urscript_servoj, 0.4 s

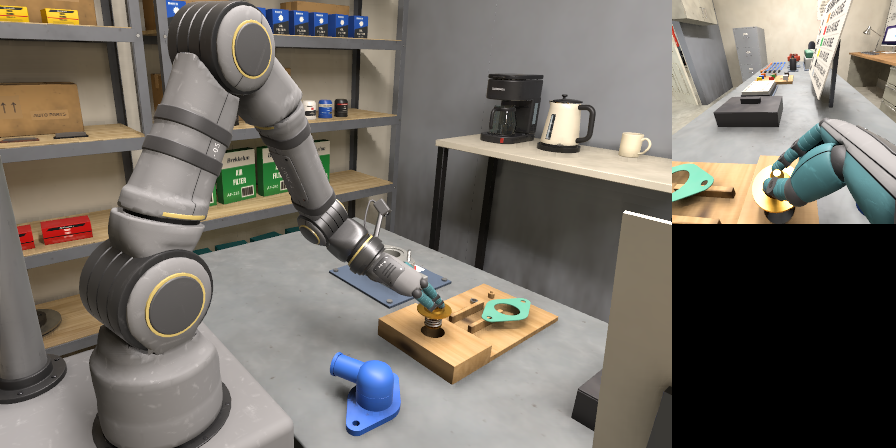R joints -13 19 5 130 98 -59 24, 467 -47 908, 72 -20 -67, -26 -97 0, 3, tips 13 26 105, 14 47 106, 5 37 57. Torso joints 513. Base. Camera -52 -458 1266, 58 74 -34, 79 -61 2
servoj([-0.2223, 0.3280, 0.0921, 2.2657, 1.7108, -1.0212, 0.4202])
rq_move(246)
set_thumb([0.013, 0.026, 0.105])
set_index([0.014, 0.047, 0.106])
set_middle([0.005, 0.037, 0.057])
set_torso([0.513])
set_base([0.000, 0.000, 0.0000])

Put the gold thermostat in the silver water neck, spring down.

servoj([-0.2279, 0.2741, 0.1069, 2.2524, 1.7468, -1.0300, 0.3418])
rq_move(255)
set_thumb([0.014, 0.034, 0.103])
set_index([0.015, 0.041, 0.104])
set_middle([0.005, 0.037, 0.056])
